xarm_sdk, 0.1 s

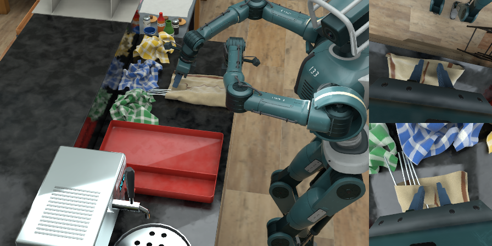R 609 -142 32, 31 0 -95, 0 -100 0, 31. L 390 -132 23, 1 0 -100, 1 100 0, 34. Base. Camera 341 1548 1359, 10 -73 -67, -99 -15 1
right.set_servo_cartesian([608.5, -141.6, 32.4, -179.9, -18.2, -0.1])
right.set_gripper_position(242)
left.set_servo_cartesian([390.3, -132.0, 22.7, 179.8, 0.3, 179.4])
left.set_gripper_position(261)
base.move(0.0, 0.0, 0.0)

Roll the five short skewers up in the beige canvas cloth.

right.set_servo_cartesian([606.8, -141.3, 26.4, -179.8, -18.2, -0.1])
left.set_servo_cartesian([390.6, -132.9, 16.6, 179.8, 0.4, 179.4])
